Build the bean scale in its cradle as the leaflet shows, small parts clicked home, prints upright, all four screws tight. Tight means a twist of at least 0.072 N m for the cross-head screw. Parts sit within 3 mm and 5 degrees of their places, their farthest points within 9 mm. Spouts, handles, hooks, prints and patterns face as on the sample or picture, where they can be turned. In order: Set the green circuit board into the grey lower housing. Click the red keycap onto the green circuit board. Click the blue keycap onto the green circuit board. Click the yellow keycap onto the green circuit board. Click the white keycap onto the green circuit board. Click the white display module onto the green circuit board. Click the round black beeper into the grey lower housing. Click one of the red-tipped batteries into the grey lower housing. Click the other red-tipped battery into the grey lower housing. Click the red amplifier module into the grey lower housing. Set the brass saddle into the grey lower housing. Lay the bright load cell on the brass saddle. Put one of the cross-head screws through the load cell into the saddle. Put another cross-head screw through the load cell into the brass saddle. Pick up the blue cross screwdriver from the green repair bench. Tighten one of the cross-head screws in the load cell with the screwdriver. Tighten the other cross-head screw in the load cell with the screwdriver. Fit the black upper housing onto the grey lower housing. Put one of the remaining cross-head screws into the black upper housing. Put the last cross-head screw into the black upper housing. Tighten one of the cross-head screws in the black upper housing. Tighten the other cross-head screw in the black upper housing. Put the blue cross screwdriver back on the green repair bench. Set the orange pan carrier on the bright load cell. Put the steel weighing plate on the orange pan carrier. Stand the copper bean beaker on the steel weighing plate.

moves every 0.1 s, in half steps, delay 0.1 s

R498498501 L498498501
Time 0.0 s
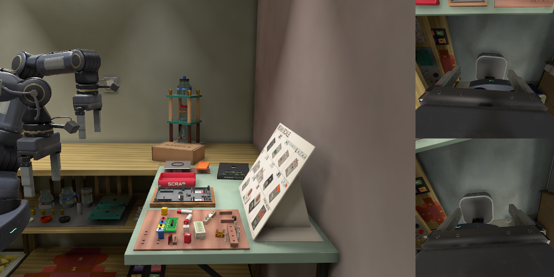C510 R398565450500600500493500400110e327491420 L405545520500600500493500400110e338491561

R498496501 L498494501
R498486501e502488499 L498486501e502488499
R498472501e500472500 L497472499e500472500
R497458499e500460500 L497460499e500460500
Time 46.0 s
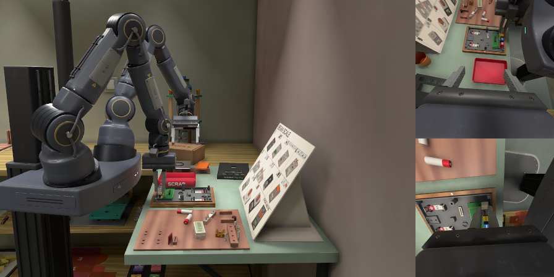C510 R459596529500600500400500497013e439464506 L477568594502571429400500497090e441459612

R497516497
R499516498
R499514498
R499514498
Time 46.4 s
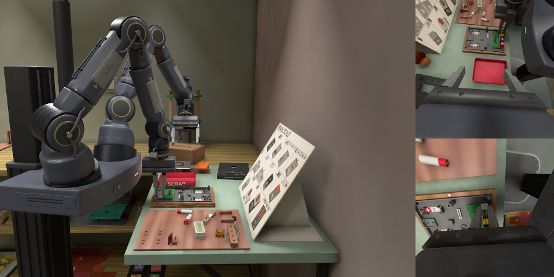C510 R459599529500600500400500497013e441466508 L477567594502571429400500497090e441459612

R499514498
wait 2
R499506498
R499500498500500500510
R497500499500500500506
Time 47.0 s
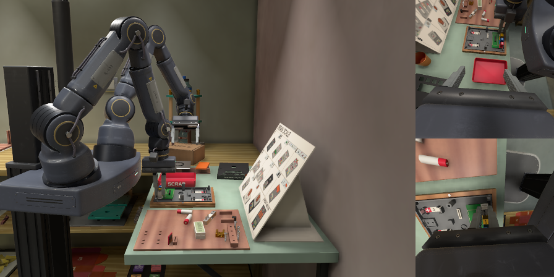C510 R459599529500600500400500497013e441467508 L477568594502571429400500497090e441460612

hold
R497500499
R499496498
R499482498
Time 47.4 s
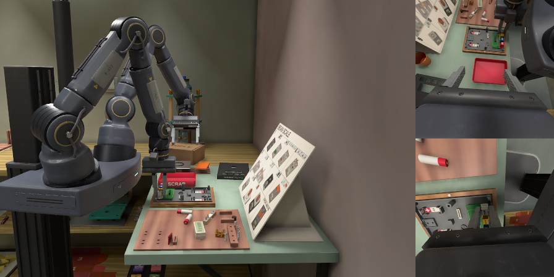C510 R459599529500600500400500497019e441467508 L477568594502571429400500497090e441460612

R501470493500496500500
R515462469500476500500e499478444
R533462440500452500500e516480410
R551468412500430500500e527488386
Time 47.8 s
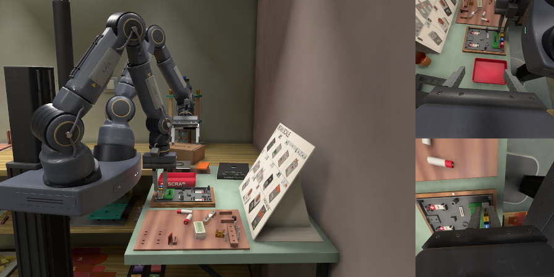C510 R460594527500600500400500491019e440463503 L477567594502571429400500497090e441459612

R559478400500418500540
R563486394500412500540
R564490392500410500540
R563498390500410500540
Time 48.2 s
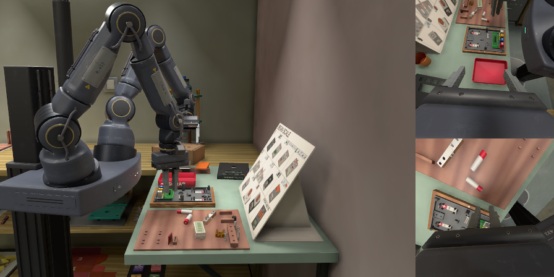C510 R472589508500600500420500440021e445463478 L477567594502571429400500497090e441459612

R562504392500412500540
R564512392499410498532
R562518397499414498500
R551522412500426500500
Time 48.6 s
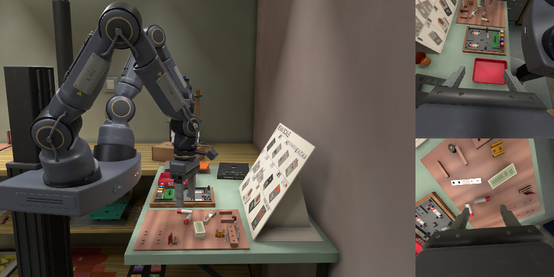C510 R485590485500600500471500404079e448468456 L477567594502571429400500497090e441459612

R539524429500442500500
R520526461500466500500
R508526483
R500516500
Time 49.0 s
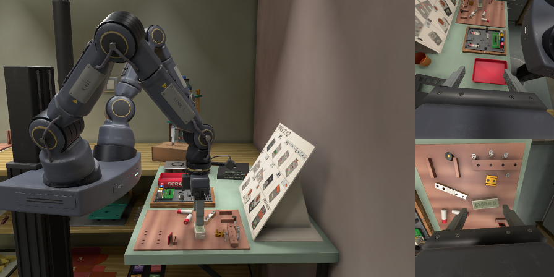C510 R493594471500600500511500401082e450476445 L477567594502571429400500497090e441459612

hold
hold
hold
hold
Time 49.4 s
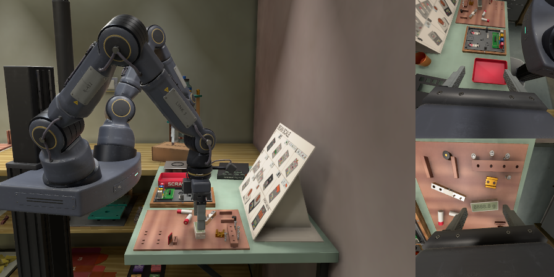C510 R494597470500600500513500401082e452477445 L477567594502571429400500497090e441459612

R498512501
R498522501
R498526501e516518497
R497520499
R497514499
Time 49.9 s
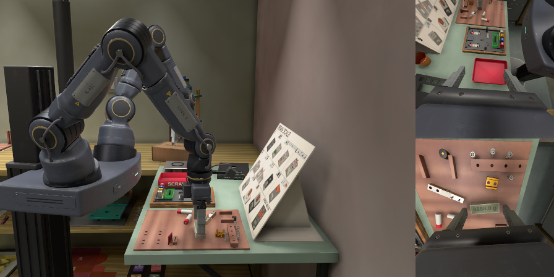C510 R494600471500600500513500401082e454479445 L477567594502571429400500497090e441459612

hold
hold
R498498501499500498472
hold
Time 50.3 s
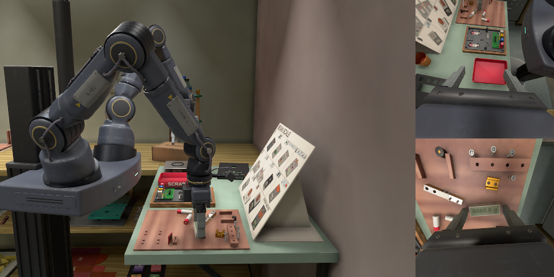C510 R494602471500600500513500401082e455480445 L477567594502571429400500497090e441459612

R497498499500500500500
hold
hold
hold
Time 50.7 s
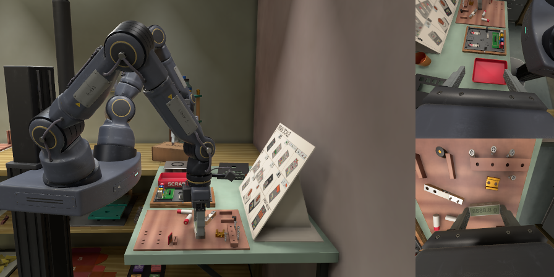C510 R494602471500600500513500401069e455480445 L477567594502571429400500497090e441459612

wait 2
R500484500
R498464501
R496442506
R488434518
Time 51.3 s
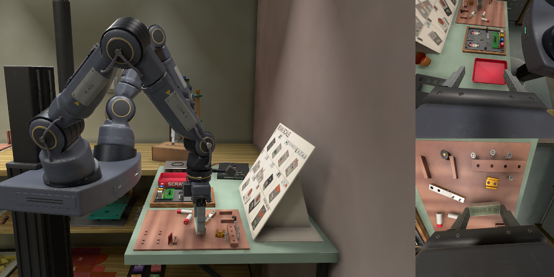C510 R494598471500600500513500401069e453478445 L477567594502571429400500497090e441459612

R477442552500502500500
R463460586500504500500
R453474608500506500500
R450482616500506500500
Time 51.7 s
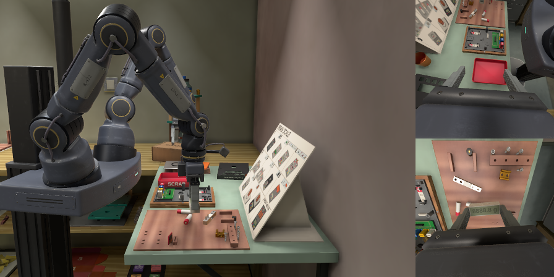C510 R489587483500600500511500401069e448471450 L477567594502571429400500497090e441459612

R447488619e511488565
R447494619501504502500
R448500616503506501500
R448508616502506499500
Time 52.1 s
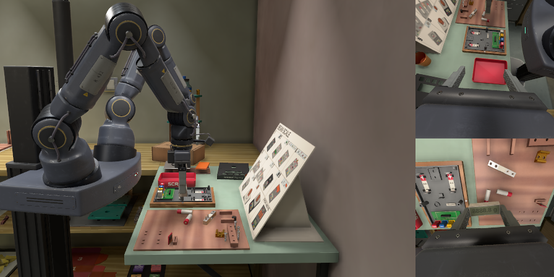C510 R480585505500600499508499400069e449467464 L477568594502571429400500497090e441459612

R448514616502506499500
R451518613500506500500
R456524595
R468528571502502499500
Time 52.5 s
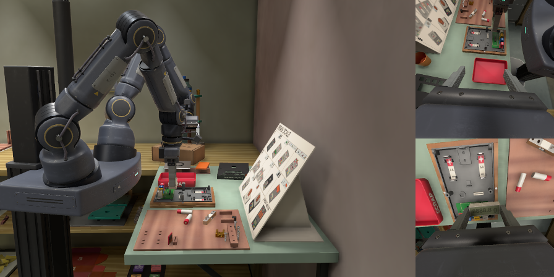C510 R469588531500600499503499400069e452468483 L477568594502571429400500497090e441459612

R482530538
R492526512
R497516499
R498504496500500500500
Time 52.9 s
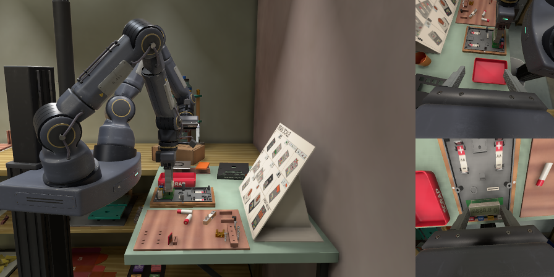C510 R466594539500600500503500400069e454472495 L477568594502571429400500497090e441459612

hold
hold
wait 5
R500504500
R500508500
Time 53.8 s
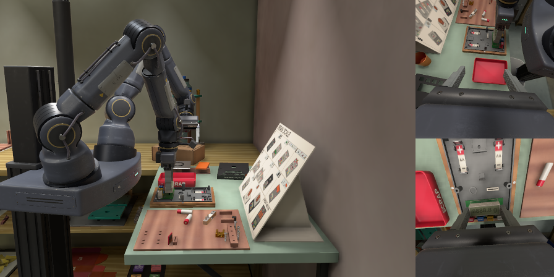C510 R466595539500600500503500400069e454472495 L477568594502571429400500497090e441459612

R500512500
R497514499
R497514499
R499516498
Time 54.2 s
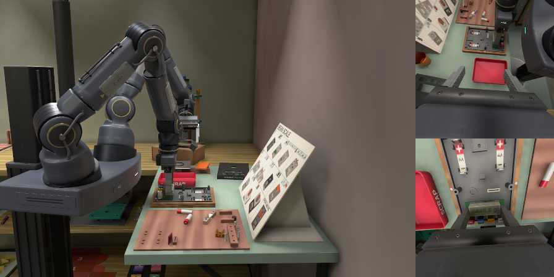C510 R466597539500600500503500400069e455473496 L477567594502571429400500497090e441459612

R499518498
R499520498
R499518498
hold
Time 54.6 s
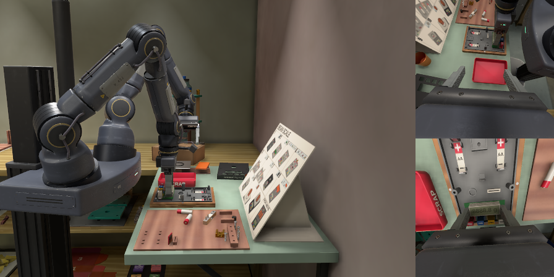C510 R466599539500600500503500400069e455474497 L477568594502571429400500497090e441459612

hold
R499508498
R499500498500500500510e506504493
R499500498500500500508e506504493
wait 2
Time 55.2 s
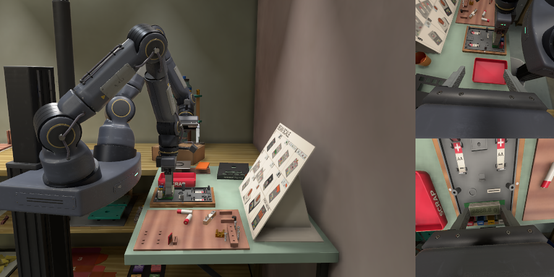C510 R466599539500600500503500400076e456475496 L477568594502571429400500497090e441460612

R497496499
R497482499
R504468494500498500500
R529462472500484500500
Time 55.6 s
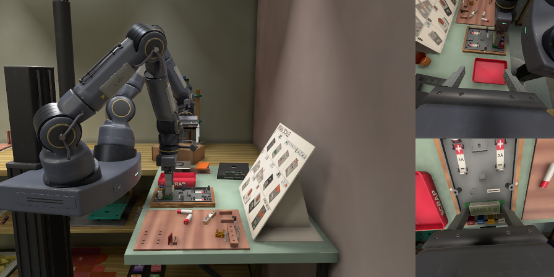C510 R466597539500600500503500400079e456474496 L477567594502571429400500497090e441459612

R558462447500468500500
R579470426500456500500
R590478417500448500460
R593486414500446500460
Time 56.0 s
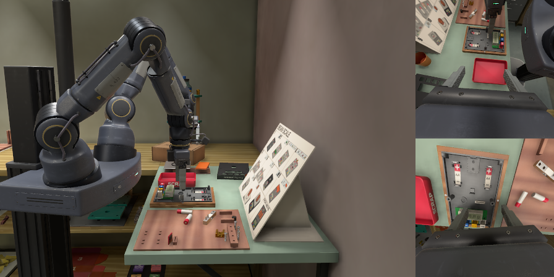C510 R479590527500600500526500404070e457473482 L477567594502571429400500497090e441459612

R596490410500446500460
R593498414500446500500
R593506414500446500500
R595512413499444498500
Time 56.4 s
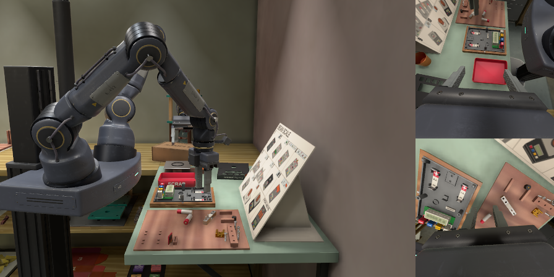C510 R499588510499600500561500420037e461479464 L477567594502571429400500497090e441459612

R593516414501446497500e523558442
R581522426501454497500e523560453
R564526442499462498500
R536526467499476498500
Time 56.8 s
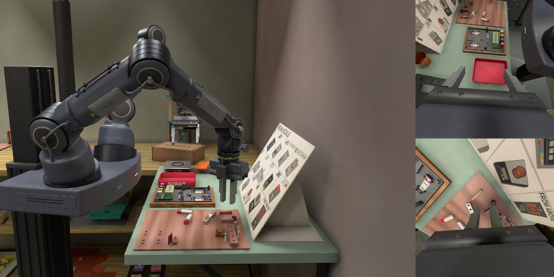C510 R517593493500600500584500446023e465490452 L477567594502571429400500497090e441459612

R513526485
R499516498
hold
hold
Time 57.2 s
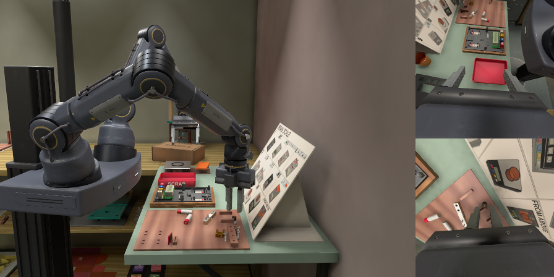C510 R520597490500600500588500452023e467495450 L477567594502571429400500497090e441459612

hold
hold
R498508501
R498516501
R500524500
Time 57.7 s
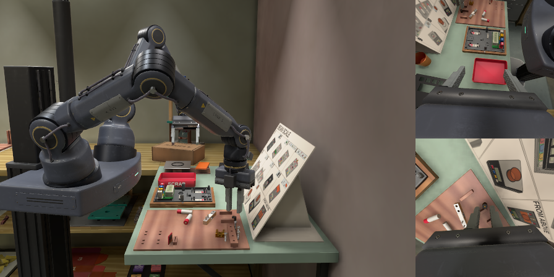C510 R520598490500600500588500452023e468496451 L477567594502571429400500497090e441459612

R499528498
R497526499
R497518499
hold
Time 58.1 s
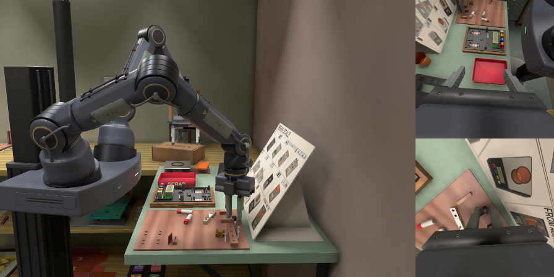C510 R520603490500600500588500452023e469499451 L477567594502571429400500497090e441459612

hold
hold
R497498499500500500477
hold
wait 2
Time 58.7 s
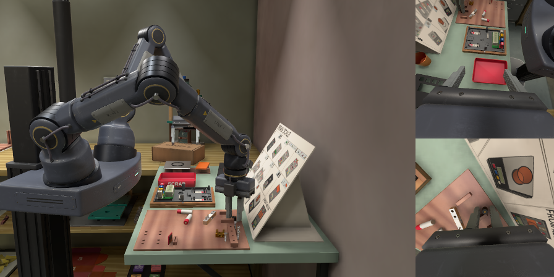C510 R520604490500600500588500452016e470499452 L477567594502571429400500497090e441459612

hold
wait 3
R497482499
R497464499
R493440505500502500500
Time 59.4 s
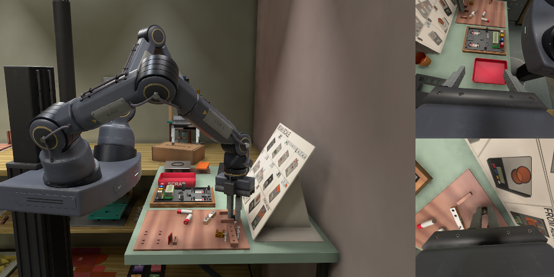C510 R520602490500600500588500452013e469499451 L477568594502571429400500497090e441459612

R484430518500506500500
R459440546500518500500
R435458576500528500500
R419474594500534500500e488458549
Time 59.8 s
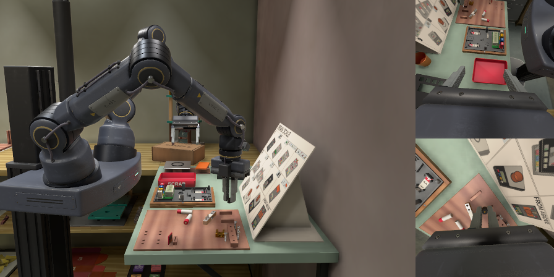C510 R515590497500600500583500445013e465490453 L477567594502571429400500497090e441459612

R417482599500536500500
R415492600501538502500
R414496603501538502500
R413504601501538502500
